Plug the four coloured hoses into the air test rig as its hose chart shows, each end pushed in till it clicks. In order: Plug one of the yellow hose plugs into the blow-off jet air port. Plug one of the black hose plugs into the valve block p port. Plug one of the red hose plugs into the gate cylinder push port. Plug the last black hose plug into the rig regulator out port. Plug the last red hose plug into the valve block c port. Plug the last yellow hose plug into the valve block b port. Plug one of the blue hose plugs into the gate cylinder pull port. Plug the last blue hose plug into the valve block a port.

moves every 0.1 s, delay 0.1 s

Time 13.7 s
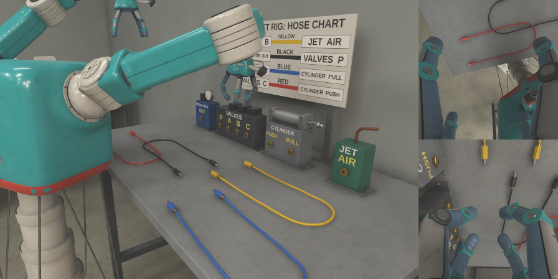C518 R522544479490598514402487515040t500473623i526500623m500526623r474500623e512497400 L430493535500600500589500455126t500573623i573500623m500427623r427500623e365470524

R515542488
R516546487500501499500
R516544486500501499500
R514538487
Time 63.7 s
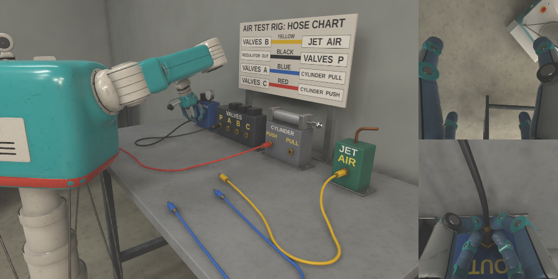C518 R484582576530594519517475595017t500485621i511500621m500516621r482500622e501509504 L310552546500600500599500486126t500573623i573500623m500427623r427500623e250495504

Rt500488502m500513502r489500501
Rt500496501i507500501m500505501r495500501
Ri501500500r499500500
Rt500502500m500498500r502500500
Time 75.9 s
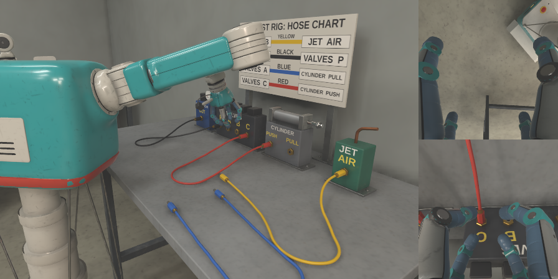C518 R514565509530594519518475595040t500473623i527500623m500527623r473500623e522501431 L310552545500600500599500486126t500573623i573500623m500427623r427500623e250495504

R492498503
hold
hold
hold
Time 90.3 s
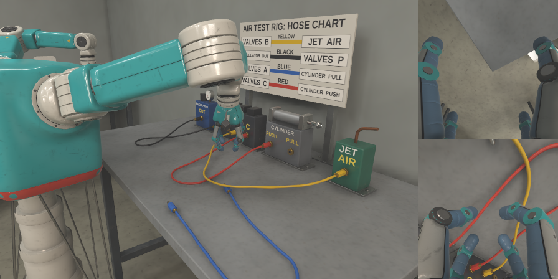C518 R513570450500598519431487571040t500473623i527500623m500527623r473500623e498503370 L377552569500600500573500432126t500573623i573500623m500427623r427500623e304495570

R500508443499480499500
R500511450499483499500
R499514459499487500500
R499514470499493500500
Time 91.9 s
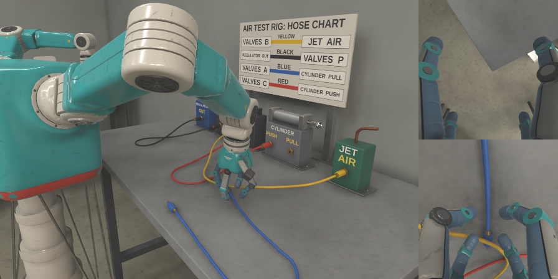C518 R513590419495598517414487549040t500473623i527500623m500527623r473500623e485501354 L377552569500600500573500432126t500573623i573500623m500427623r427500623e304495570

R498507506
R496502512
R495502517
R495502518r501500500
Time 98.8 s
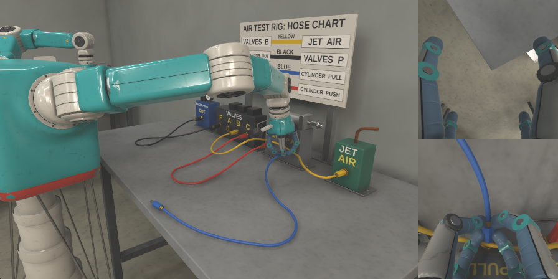C518 R556582467517598511519486597013t500489621i512500621m500516622r485500622e511512401 L376552568500600500573500432126t500573623i573500623m500427623r427500623e304495570

R503498502
R501498500
hold
hold
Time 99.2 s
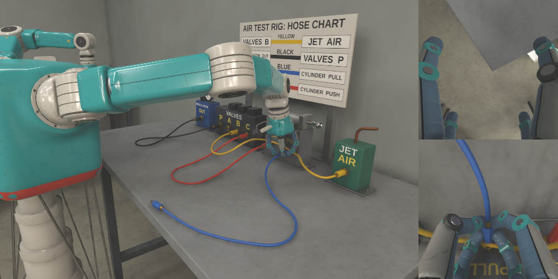C518 R555582467519597512519484597013t500489621i511500621m500516622r485500622e510512399 L377552569500600500573500432126t500573623i573500623m500427623r427500623e304495570

hold
R505498503
R508498505
R512497507
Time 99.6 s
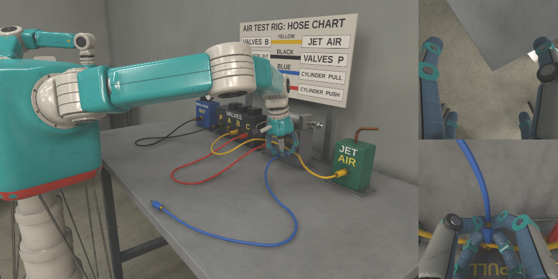C518 R555582467518598512519485597013t500489621i511500621m500516622r485500622e511512400 L376552569500600500573500432126t500573623i573500623m500427623r427500623e304495570

R516497510
R519497512
R521497513
R504503502500500500500
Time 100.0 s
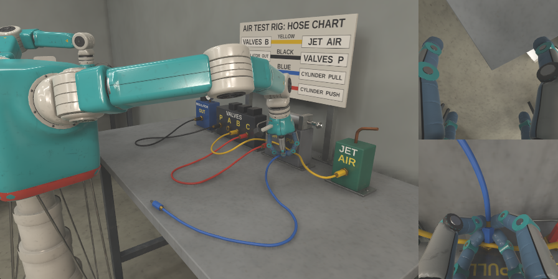C518 R556582467516598510519487597013t500489621i512500621m500515622r485500622e511513402 L375552568501600501573500432126t500573623i573500623m500427623r427500623e304495570

R503502502500500500500
hold
hold
hold
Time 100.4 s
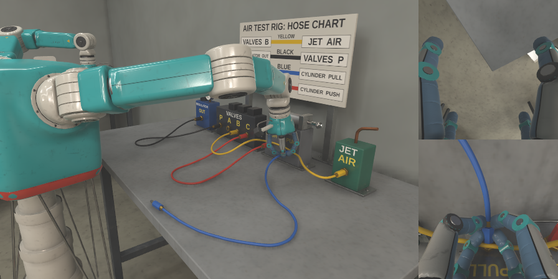C518 R555582467516598510519487597013t500489621i511500621m500515622r485500622e511513401 L376552569500600500573500432126t500573623i573500623m500427623r427500623e304495570

R504502502
R503502502
R502501501
hold
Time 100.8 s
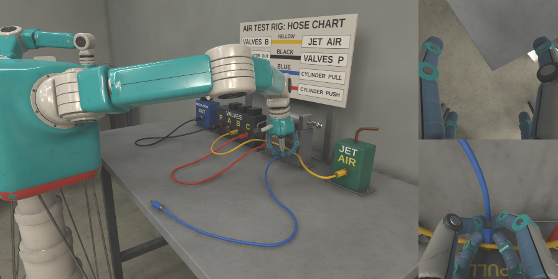C518 R555582467516598510519487597013t500489621i511500621m500515622r485500622e511513400 L376552569500600500573500432126t500573623i573500623m500427623r427500623e304495570

R501501500
hold
R499501499
R497501498
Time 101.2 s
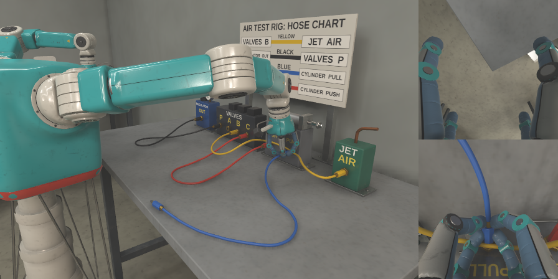C518 R555582467517598511519486597013t500489621i511500621m500516622r485500622e511513400 L377552569500600500573500432126t500573623i573500623m500427623r427500623e304495570

R494501496
R491501494
R489501493
R490500493
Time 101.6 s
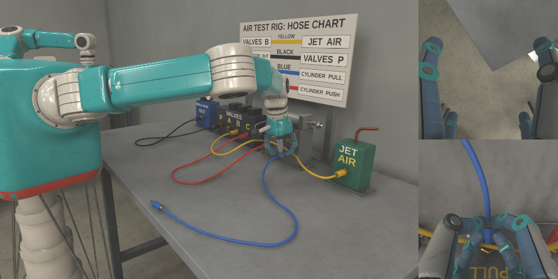C518 R552582465517598510519486597013t500489621i511500621m500516622r485500622e510512397 L377552569500600500573500432126t500573623i573500623m500427623r427500623e304495570

R493499495499493502500t500530474i462500460m500458458r541500458
R493497496497483504500t500526481i466500470m500462468r537500468
R493496497495476505500t500523484i469500475m500466473r534500473
R494495499494473505500
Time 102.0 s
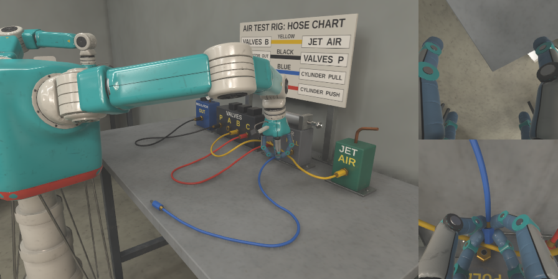C518 R549582463510599509498491600013t500489621i511500621m500516622r485500622e510512396 L377552569500600500573500432126t500573623i573500623m500427623r427500623e304495570

R496495501494472504500t500525481i467500471m500464470r536500470e501499510
R497495502494472503500t500528478i464500466m500461465r539500465
R497495502493472503500t500528477i464500465m500460464r539500464
R498495502493472502500t500523483i469500474m500465473r534500473
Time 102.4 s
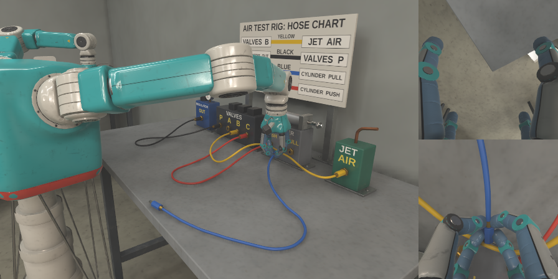C518 R548580464501600502458498591013t500489621i511500621m500516622r485500622e511512401 L377552569500600500573500432126t500573623i573500623m500427623r427500623e304495570

R498495503493472501500
R497494503492472500500
R497493503492472500500
R497493503493473499500e500496512
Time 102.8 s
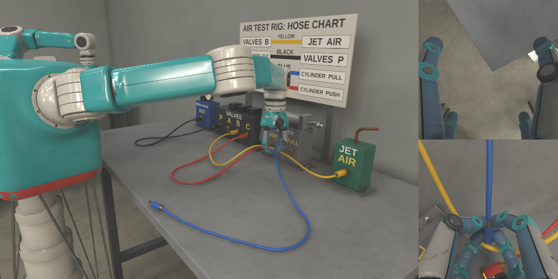C518 R547578465500600491425506566013t500489621i512500621m500516622r485500622e511513407 L377552569500600500573500432126t500573623i573500623m500427623r427500623e304495570

R498495502495481499500e499495507
R498497501
hold
hold
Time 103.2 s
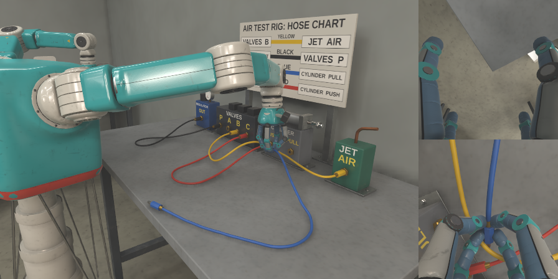C518 R547577465503599487415509552013t500489621i511500621m500516622r485500622e511511409 L377552569500600500573500432126t500573623i573500623m500427623r427500623e304495570

hold
hold
R498498499493493497500
R497498499485487495500
R496498501482485493500t500525481i467500471m500464470r536500470
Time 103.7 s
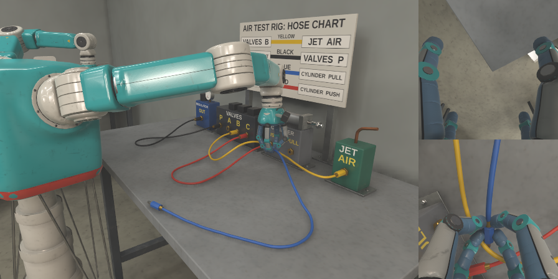C518 R546577465507598481412515545013t500489621i512500621m500516622r485500622e511511412 L377552569500600500573500432126t500573623i573500623m500427623r427500623e304495570

R496498500482485492500
R496498499482485492500t500523483i469500474m500465473r534500473
R496496499483486492500
R497490500490491494500
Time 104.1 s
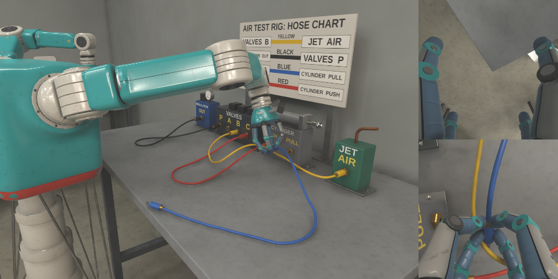C518 R546577465524588459408534518013t500489621i511500621m500516622r485500622e510510420 L377552569500600500573500432126t500573623i573500623m500427623r427500623e304495570

R498483499
R499481498499499500500
R499482499
R500489500
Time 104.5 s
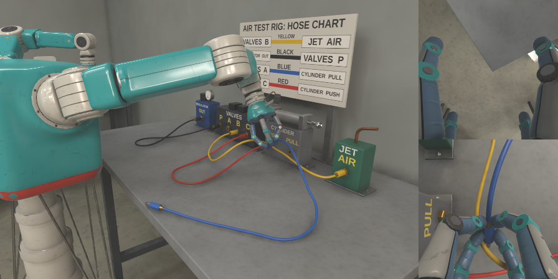C518 R545570464530584455408538510013t500489621i511500621m500516622r485500622e510507420 L377552569500600500573500432126t500573623i573500623m500427623r427500623e304495570

R500495500
hold
hold
hold
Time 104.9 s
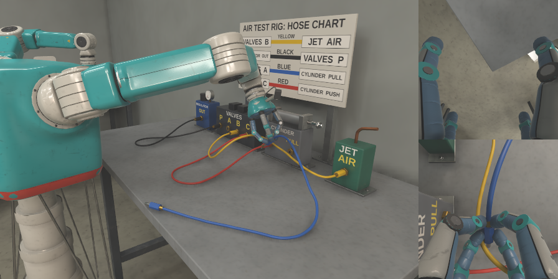C518 R545569465529584455408538511013t500489621i511500621m500516622r485500622e509507420 L377552569500600500573500432126t500573623i573500623m500427623r427500623e304495570

hold
R497493500498500504500
R496488500495500508500
R495484500492500512500e496496517
R494484499490500515500e494494523
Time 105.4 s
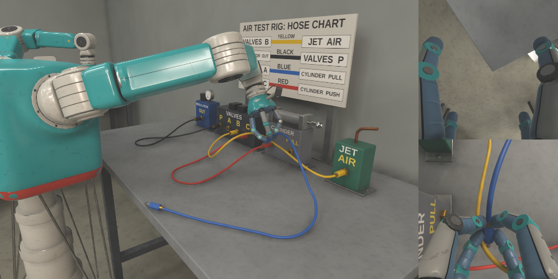C518 R544566464523584451405531509013t500489621i511500621m500516622r485500622e509506424 L377552569500600500573500432126t500573623i573500623m500427623r427500623e304495570

R494483500489500516500e491493527
R495483500490500516500e490494529
R495484500490500515500e489497529
R495486499490500514500e488499530
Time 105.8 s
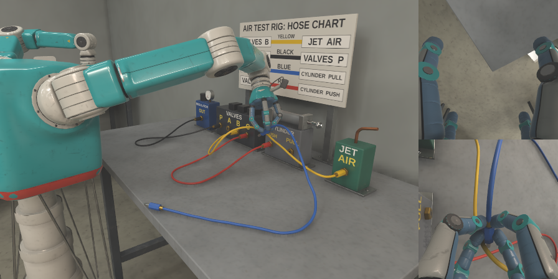C518 R542559464503579438401508506013t500489621i511500621m500516622r485500622e505504436 L377552569500600500573500432126t500573623i573500623m500427623r427500623e304495570

R496490499492499512500e488499529
R498491500495499508500e488497523
R499493500497500504500e491498515
hold
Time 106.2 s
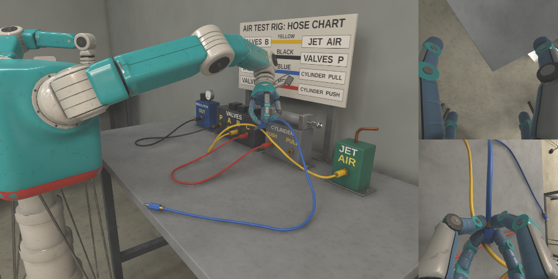C518 R540555464491571430400493506013t500489621i511500621m500516622r485500622e500503446 L377552569500600500573500432126t500573623i573500623m500427623r427500623e304495570

hold
hold
R498497499500492499500
R497494499500483499500
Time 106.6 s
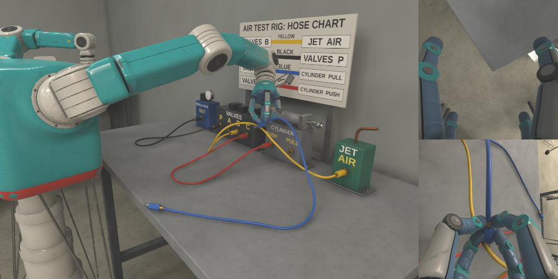C518 R540555464491571430400493505013t500489621i511500621m500516622r485500622e500501445 L377552569500600500573500432126t500573623i573500623m500427623r427500623e304495570

R495490498500476500500
R494489497500473500500
R494486497500471500500
R494484497500470500500e495471474
